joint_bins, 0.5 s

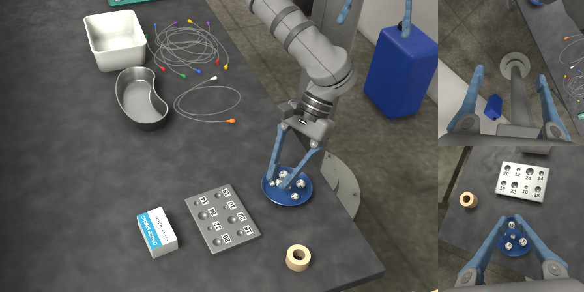R joints 83 -10 -105 50 -144 84 -117, 705 74 67, 50 -16 -85, -30 -95 0, 15. L joints 94 42 -72 125 -124 133 -142, 388 151 292, 0 0 -100, 3 -100 0, 124. Camera 1331 224 799, -64 -30 -71, -43 90 1

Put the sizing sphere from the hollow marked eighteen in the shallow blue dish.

126 127 127 126 128 126 129 27 128 128 128 128 128 128 128 255
